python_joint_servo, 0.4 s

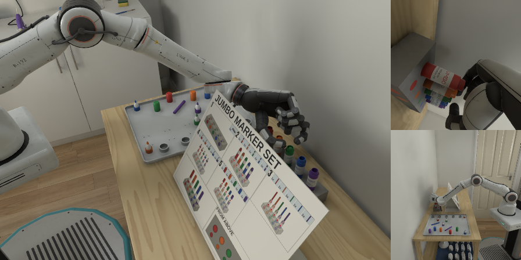R joints 23 60 70 -124 64 35, 695 -536 120, -39 -88 -26, 91 -41 2, 9, tips 24 45 155, 25 89 157, 9 62 104, -14 57 91, -31 55 82. Torso joints 496. Base. Camera 130 -900 715, 44 63 -64, 79 -61 -6
arm.servo_j([0.402, 1.052, 1.226, -2.164, 1.126, 0.608])
arm.gripper.move(0.009)
arm.move_thumb(0.024, 0.045, 0.155)
arm.move_index(0.025, 0.089, 0.157)
arm.move_middle(0.009, 0.062, 0.104)
arm.move_ring(-0.014, 0.057, 0.091)
arm.move_little(-0.031, 0.055, 0.082)
torso.move(0.496)
base.move(0.000, 0.000, 0.000)

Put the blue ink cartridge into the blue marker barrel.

arm.servo_j([0.397, 1.042, 1.230, -2.152, 1.128, 0.599])
arm.gripper.move(0.008)
arm.move_index(0.025, 0.088, 0.157)
arm.move_middle(0.008, 0.062, 0.105)
arm.move_ring(-0.014, 0.057, 0.094)
arm.move_little(-0.030, 0.056, 0.084)
